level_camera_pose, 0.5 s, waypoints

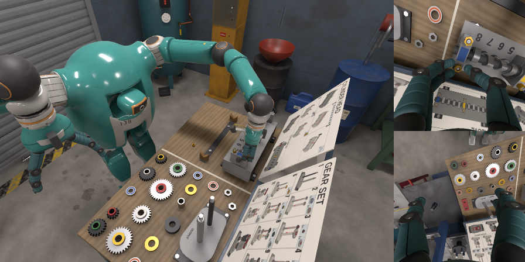R -291 424 315, 0 100 0, 69 0 72, 126, tips 0 -75 146, 12 74 147, -12 74 147. L 198 652 549, -1 100 0, 26 0 97, 17, tips 0 17 146, 12 -16 147, -12 -16 147. Base. Camera 1629, 1 70 72, 100 -1 0
R427606329500600500569500572126t500500500i500500500m500500500 L550663387499600500526500597017t500500500i500500500m500500500 B500500500

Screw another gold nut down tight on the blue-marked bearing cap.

L550663388499600500507500600000t500491500i500510500m500510500
